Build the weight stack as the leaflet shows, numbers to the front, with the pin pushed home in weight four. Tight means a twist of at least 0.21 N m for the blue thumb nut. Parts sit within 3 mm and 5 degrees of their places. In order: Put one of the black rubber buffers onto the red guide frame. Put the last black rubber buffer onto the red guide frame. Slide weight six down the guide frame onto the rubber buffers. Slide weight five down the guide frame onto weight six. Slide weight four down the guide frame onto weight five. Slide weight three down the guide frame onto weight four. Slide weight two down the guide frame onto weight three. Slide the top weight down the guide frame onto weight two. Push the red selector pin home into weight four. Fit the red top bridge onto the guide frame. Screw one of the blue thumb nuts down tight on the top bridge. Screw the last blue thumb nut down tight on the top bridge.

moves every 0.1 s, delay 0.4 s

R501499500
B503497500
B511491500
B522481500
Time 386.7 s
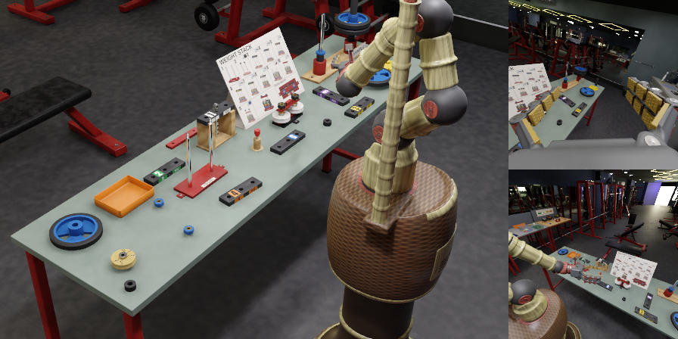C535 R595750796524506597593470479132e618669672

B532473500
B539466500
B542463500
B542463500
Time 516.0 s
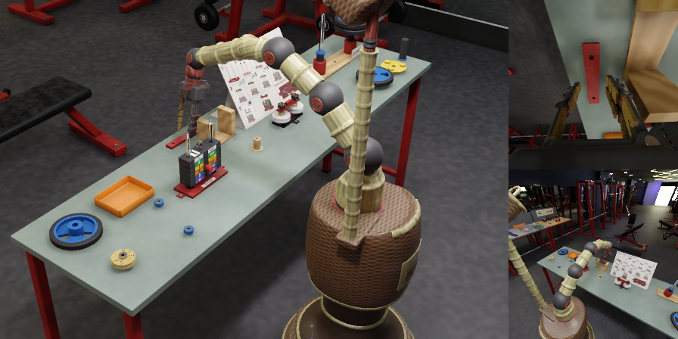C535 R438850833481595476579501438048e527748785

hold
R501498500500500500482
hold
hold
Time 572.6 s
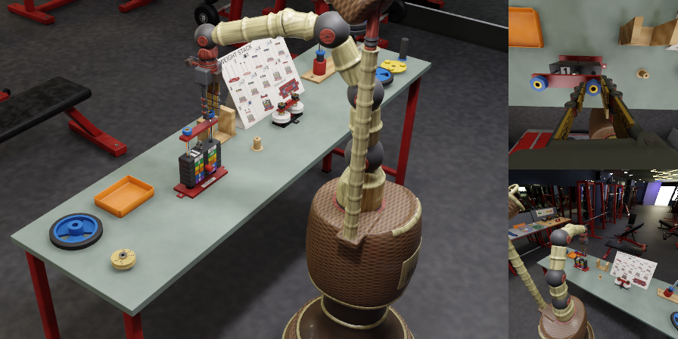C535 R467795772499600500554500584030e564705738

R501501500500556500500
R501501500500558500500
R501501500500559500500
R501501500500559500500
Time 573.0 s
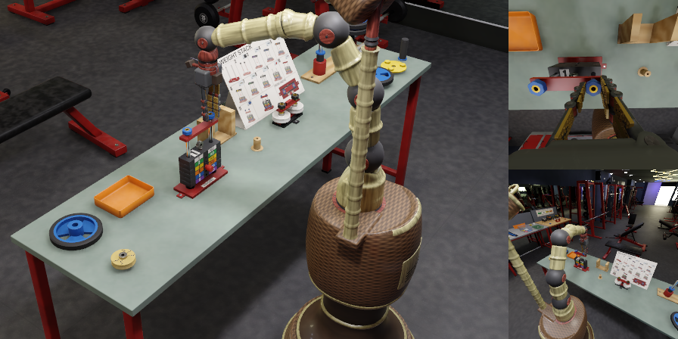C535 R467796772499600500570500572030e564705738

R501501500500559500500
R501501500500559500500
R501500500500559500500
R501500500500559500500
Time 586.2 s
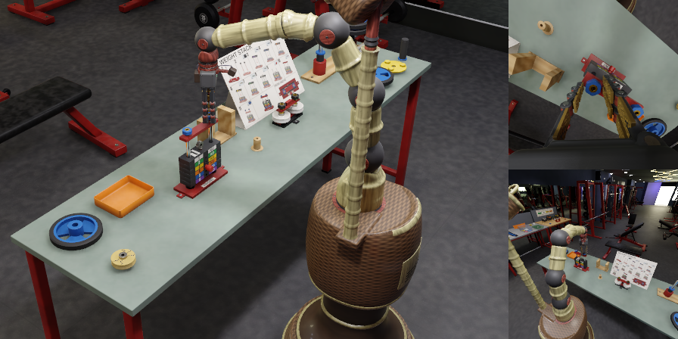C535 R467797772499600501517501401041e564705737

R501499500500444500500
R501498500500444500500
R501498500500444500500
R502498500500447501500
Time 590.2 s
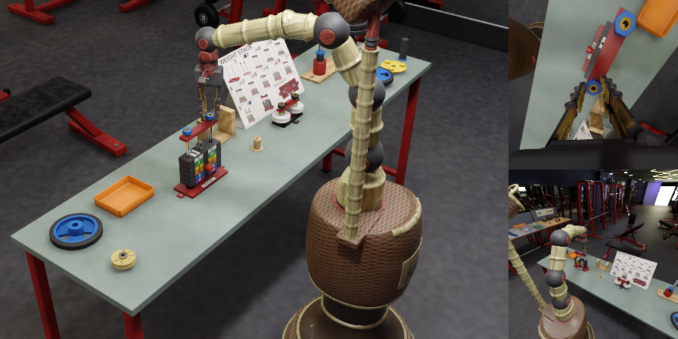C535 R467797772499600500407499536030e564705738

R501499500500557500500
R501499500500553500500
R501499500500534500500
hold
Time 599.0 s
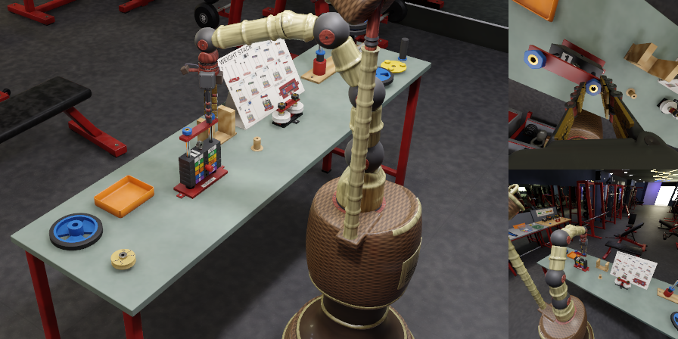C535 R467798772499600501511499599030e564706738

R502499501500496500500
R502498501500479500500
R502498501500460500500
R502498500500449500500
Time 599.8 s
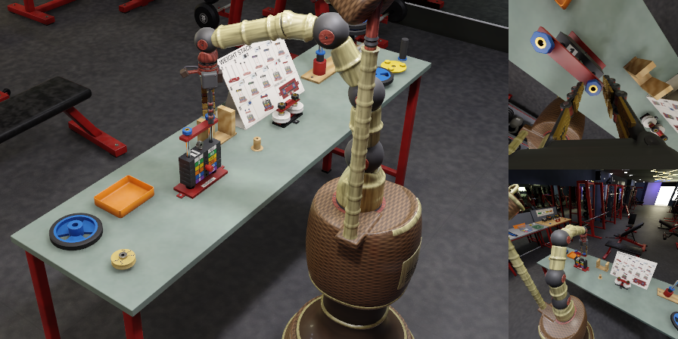C535 R467798772500600501465499594041e564706738

R502498500500447500500
R501499500500447500500
R501499501500447500500
R501498501500447500500
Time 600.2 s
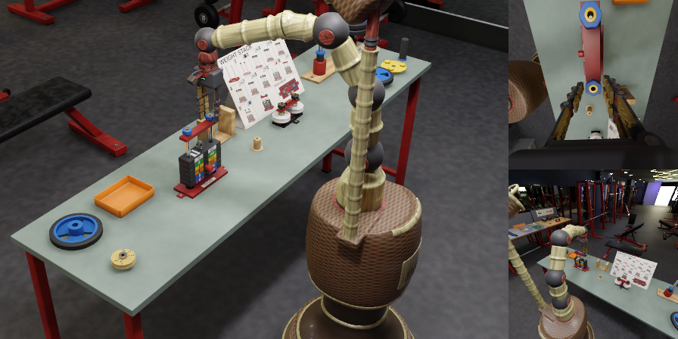C535 R467798772500600501410499543041e564706738

R502498501500447500500
R502498500500447500500
R502499500500447500500
R501498500500447500500
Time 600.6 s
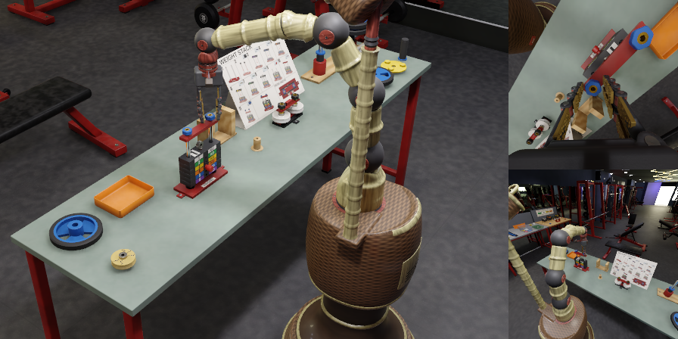C535 R467798772500600501405500469041e564706738

R501498501500447500500
R501498501500446500500
R501499501500446500500
R501499500500447500500
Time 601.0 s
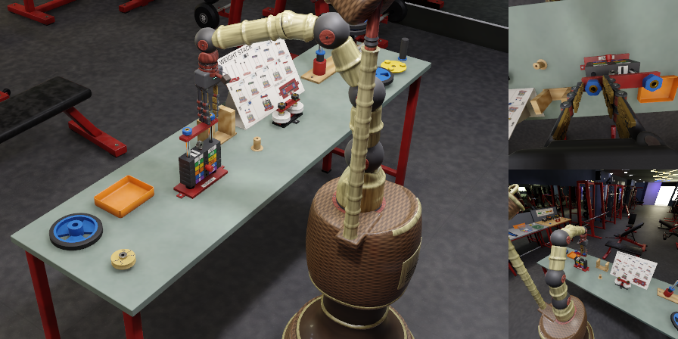C535 R467798772499600501453501412041e564706737

R501498500500447500500
R502498500500447500500
R502498500500450500500
R502499500500468500500
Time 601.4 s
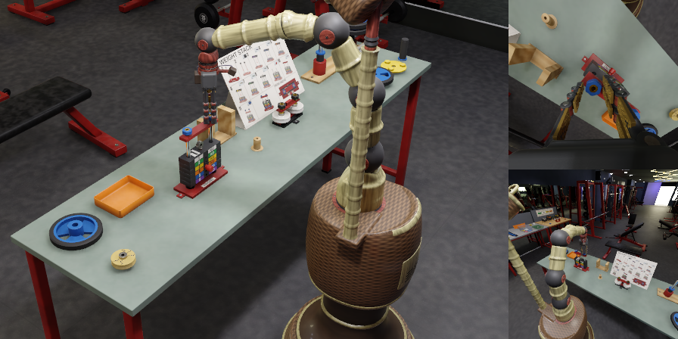C535 R467798772499600501527501404041e564706737

hold
R501498500500498500500
R501498500500500500479
hold
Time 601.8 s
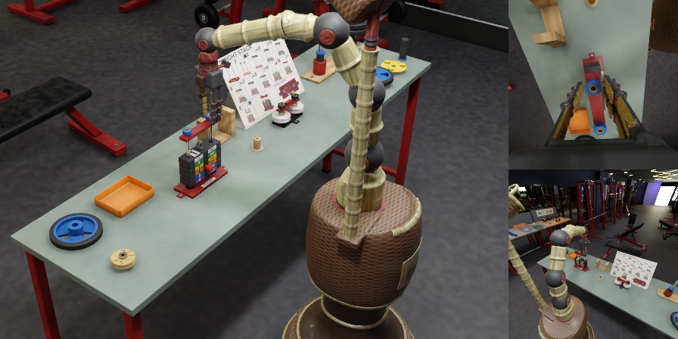C535 R467798772499600501580501440041e564706737

hold
hold
hold
hold
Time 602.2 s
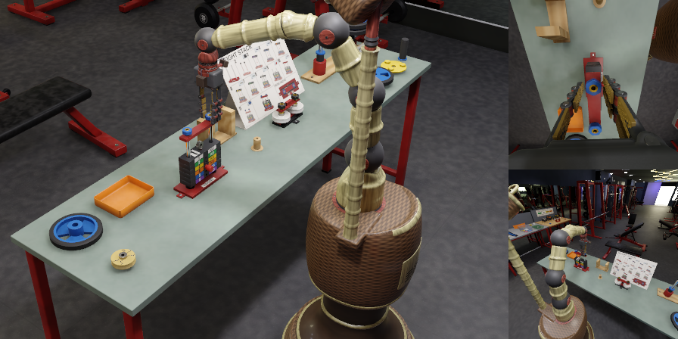C535 R467798772499600501581501441041e564706738

hold
hold
R502498501500503500500
R502498501500521500500
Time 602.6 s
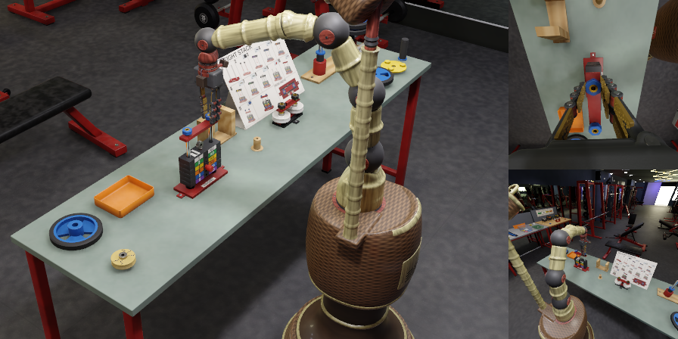C535 R467798772499600501581501441031e564706737

R502498501500541500500
R502498501500551500500
R502498501500553500500
R502498500500553500500
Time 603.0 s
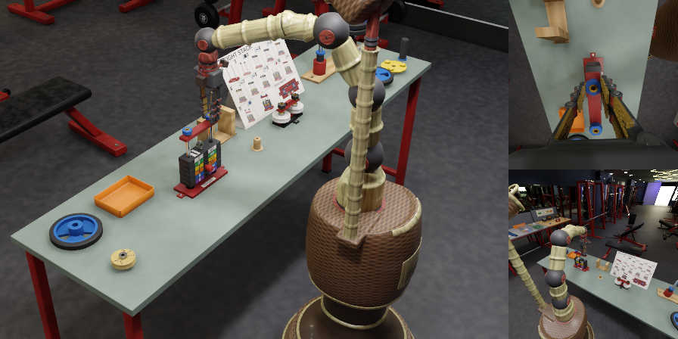C535 R467798772499600501574501432030e564706737

R502498500500553500500
R502498500500553500500
R502498500500554500500
R502498500500554500500
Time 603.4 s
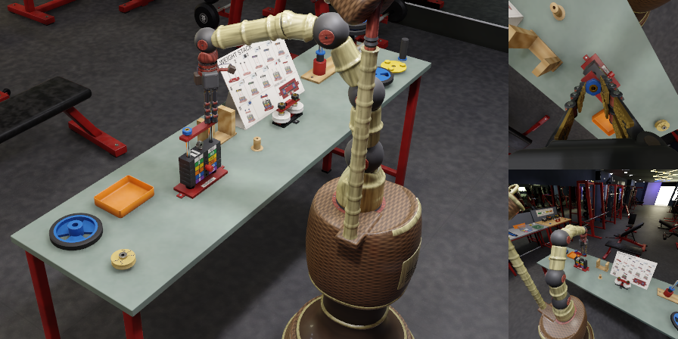C535 R467798772499600501508501400030e564706738

R502498500500553500500
R502498500500553500500
R502498499500553500500
R502498499500553500500
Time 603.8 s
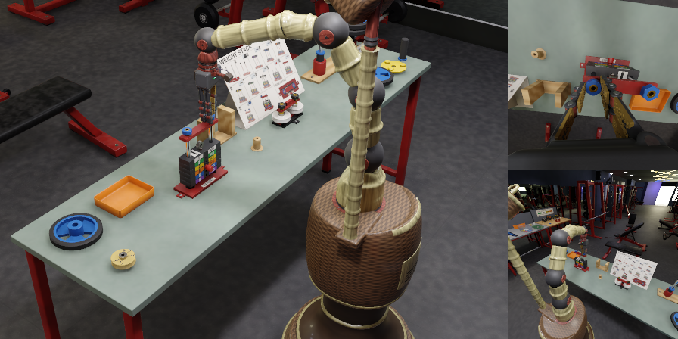C535 R467798772500600501437500422030e564706738

R502498499500553500500
R501498499500554500500
R501498499500554500500
R501498499500553500500
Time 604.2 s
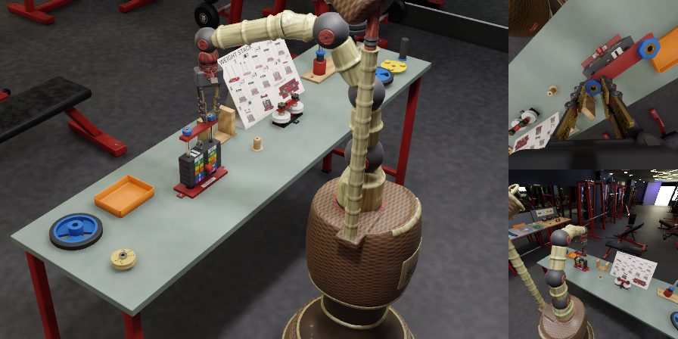C535 R467798772499600500401499487030e564706738

R501498499500553500500
R501498500500553500500
R501498500500553500500
R500498500500553500500
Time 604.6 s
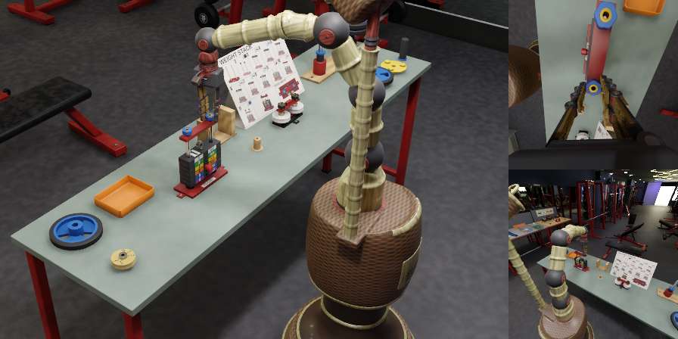C535 R467798772499600500419499559030e564706738

R500499500500550500500
R501499500500534500500
hold
hold
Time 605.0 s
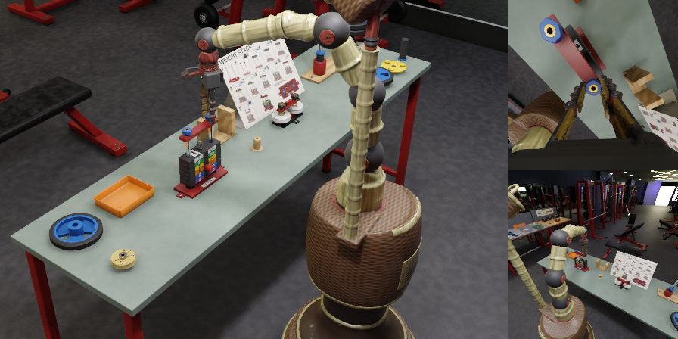C535 R467798772499600500481500598030e564706738

hold
R502498500500501500515
hold
hold
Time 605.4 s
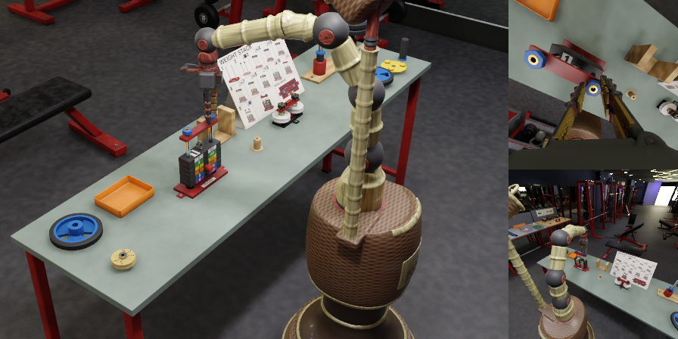C535 R467798772499600500510500600030e564706738

hold
R502499500
hold
R502494500
R502484500501499501500
R507472499503493502507
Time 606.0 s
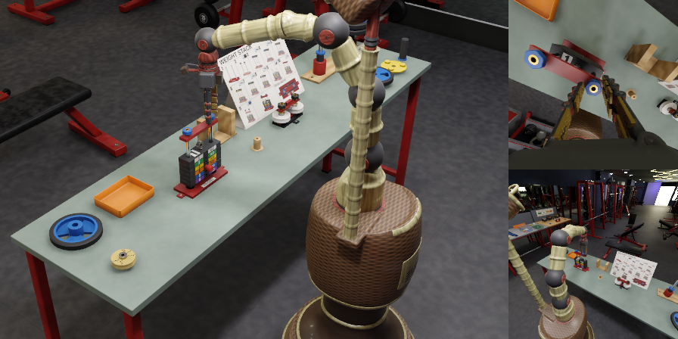C535 R467798772499600500511500599045e564706738

R515464496507483504500
R522462493510474507515
R526466491512468510500
R527472491512466512519
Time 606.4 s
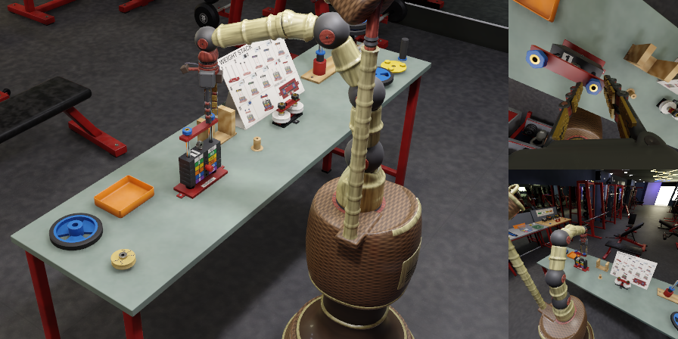C535 R467794772498600501509499600045e567704736

R525477492510467512500
R520481493507473511508
R515486495505480508500
R509491497503488505500
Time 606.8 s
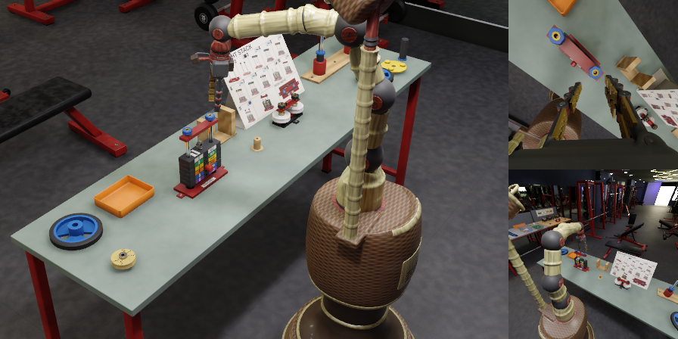C535 R476780769484598513473483595058e590700728

R504495499501495502500
hold
hold
hold
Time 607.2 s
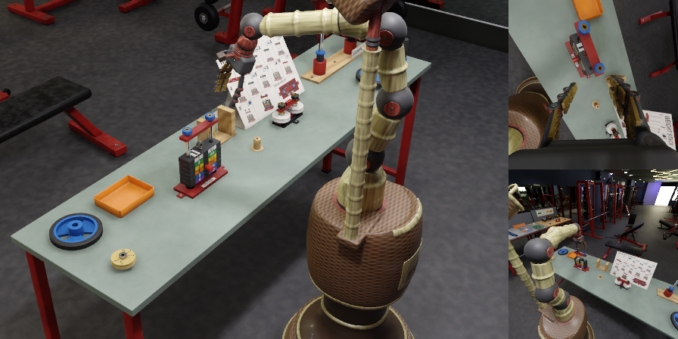C535 R484774766466593515445467577070e606700723

hold
hold
hold
hold
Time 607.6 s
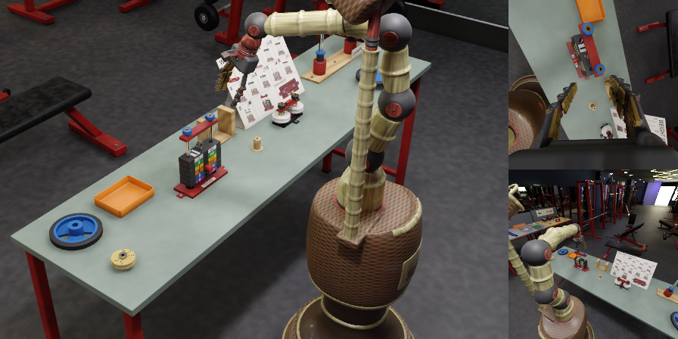C535 R484773766465592514444467576070e606700723

hold
hold
hold
hold
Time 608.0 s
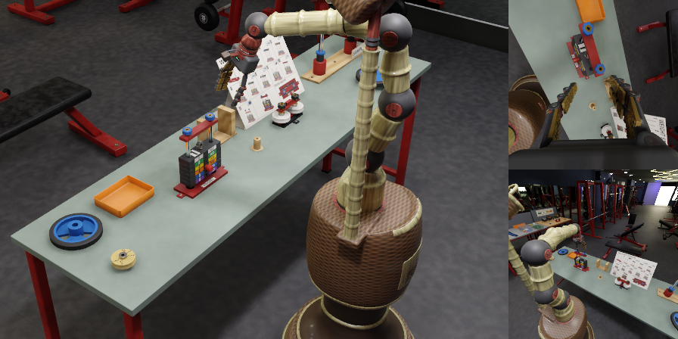C535 R484773766465592514444467576070e606700723

hold
hold
hold
hold
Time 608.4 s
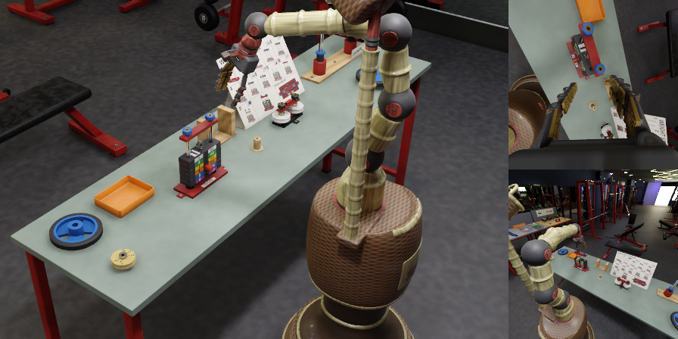C535 R484773766465592514444467576070e606700723

hold
hold
hold
hold
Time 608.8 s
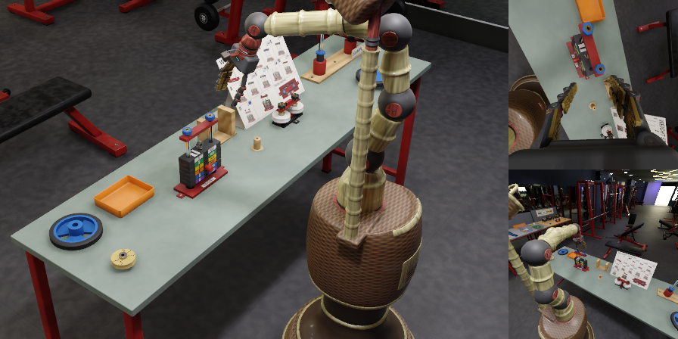C535 R484773766465592514444467576070e606700723

done
